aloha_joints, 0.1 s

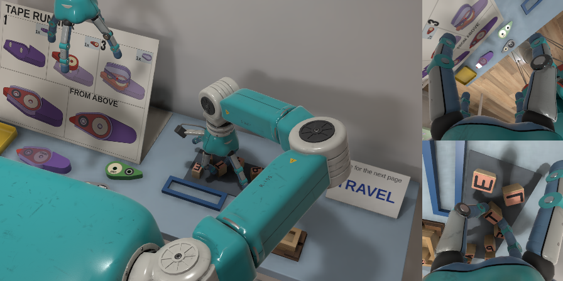R joints 87 45 -90 90 -87 73 -88, 499 -166 831, 0 0 -100, 86 -51 0, 22, tips 0 -17 123, 92 0 112, 0 18 123, -92 0 112. L joints 121 46 -84 83 -57 97 -27, 451 105 1140, 0 0 -100, 0 -100 0, 126, tips 0 73 123, 73 0 123, 0 -73 123, -73 0 123. Torso joints 387. Camera -290 -435 1809, 64 24 -73, 35 -94 0
[2.119, 0.804, -1.462, 1.449, -1.003, 1.691, -0.466, 1.00, 0.000, 0.073, 0.123, 0.073, 0.000, 0.123, 0.000, -0.073, 0.123, -0.073, 0.000, 0.123, 1.522, 0.778, -1.566, 1.564, -1.519, 1.268, -1.528, 0.17, 0.000, -0.017, 0.123, 0.092, 0.000, 0.112, 0.000, 0.018, 0.123, -0.092, 0.000, 0.112, 0.387]

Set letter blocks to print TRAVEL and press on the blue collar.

[2.119, 0.804, -1.462, 1.450, -1.003, 1.691, -0.466, 1.00, 0.000, 0.073, 0.123, 0.073, 0.000, 0.123, 0.000, -0.073, 0.123, -0.073, 0.000, 0.123, 1.536, 0.792, -1.557, 1.575, -1.504, 1.284, -1.513, 0.06, 0.000, -0.012, 0.121, 0.087, 0.000, 0.116, 0.000, 0.010, 0.120, -0.087, 0.000, 0.116, 0.387]
